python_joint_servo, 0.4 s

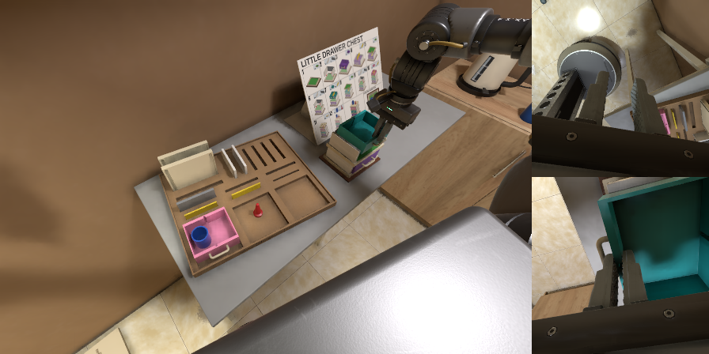R joints 118 69 -130 96 -73 8 12, 456 -556 157, 3 0 -100, 97 22 3, 7. L joints 151 52 -134 125 -77 32 -147, 399 384 348, 0 0 -100, 87 -50 0, 26. Torso joints 823. Base. Camera 118 -32 642, 55 -26 -79, -42 -91 0
right.servo_j([2.062, 1.198, -2.278, 1.667, -1.277, 0.139, 0.210])
right.gripper.move(0.007)
left.servo_j([2.633, 0.904, -2.339, 2.183, -1.350, 0.560, -2.567])
left.gripper.move(0.026)
torso.move(0.823)
base.move(0.000, 0.000, 0.000)

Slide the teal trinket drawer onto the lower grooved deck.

right.servo_j([2.031, 1.191, -2.279, 1.652, -1.254, 0.139, 0.204])
right.gripper.move(0.000)
